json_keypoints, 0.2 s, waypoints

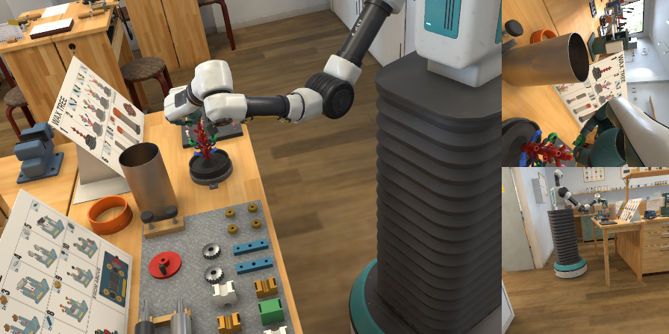R 545 -364 1049, -32 -53 -78, 84 -54 2, 7, tips 15 31 125, 15 62 126, 7 44 69, -10 42 61, -22 40 55. Base. Camera 870 633 1657, -34 -72 -60, -83 53 -16
{"arm": {"points": [583.7, -300.2, 1143.2, 533.5, -356.8, 1049.1, 556.4, -371.5, 1049.7], "thumb": [15.3, 30.6, 124.5], "index": [15.4, 62.1, 125.8], "middle": [6.8, 43.6, 68.8], "ring": [-9.6, 41.6, 61.1], "little": [-21.8, 40.5, 55.0]}, "base": [0.0, 0.0, 0.000]}

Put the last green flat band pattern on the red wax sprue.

{"arm": {"points": [574.5, -264.5, 1097.1, 530.2, -337.0, 1011.7, 548.4, -345.4, 1011.7], "thumb": [15.6, 35.8, 124.0], "index": [16.0, 57.5, 124.4], "middle": [6.7, 43.5, 69.4], "ring": [-9.7, 41.6, 61.0], "little": [-21.6, 40.5, 54.9]}, "base": [0.0, 0.2, 0.000]}
